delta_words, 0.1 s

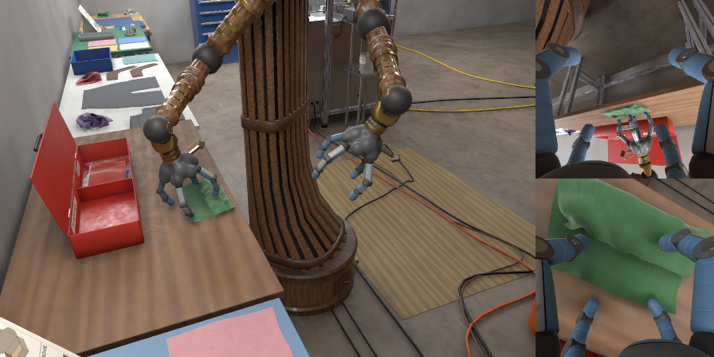R -273 714 1110, 20 96 22, 5 21 -98, 128, tips 0 -75 179, 74 0 179, -3 72 179, -77 0 179. L 192 615 1058, -51 86 10, 45 36 -81, 160, tips 0 89 179, 90 0 179, 0 -90 179, -90 0 179. Base. Camera 1599, -2 51 86, 100 3 0

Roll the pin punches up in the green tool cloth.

R left 1 down 6 near 8 ccw 6 tipright 1 open 17t500500500i500500500m500517500r496506500 L right 0 tipaway 0 close 1t500500500i501500499m500500500r500500499 B500500500
